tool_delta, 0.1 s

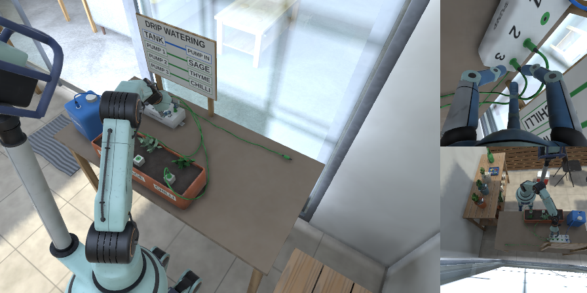R -234 962 1033, 24 83 50, 37 -56 74, 31, tips 0 -23 146, 20 12 147, -20 12 147. Base. Camera 1855, 0 77 64, 100 0 0

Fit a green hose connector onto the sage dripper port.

R493493455500499497499t500500500i500500500m500500500 B500500500
